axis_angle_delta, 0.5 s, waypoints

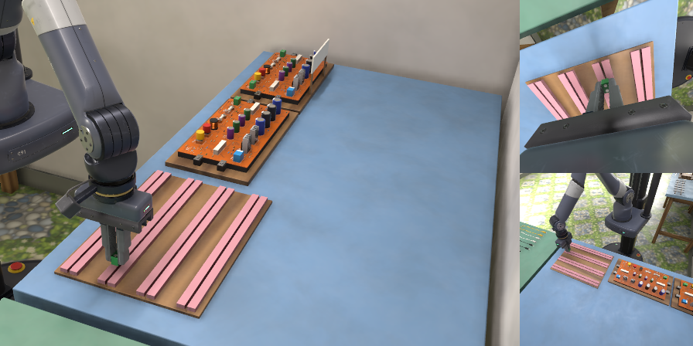R 525 -147 36, 0 0 -100, -98 -19 0, 12. Base. Camera 1107 -740 696, -41 75 -52, 85 52 6

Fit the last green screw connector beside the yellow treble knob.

position: -1.3 3.9 6.1; rotation: -0.03 0.05 -1.00 7.0; gripper: 0.0
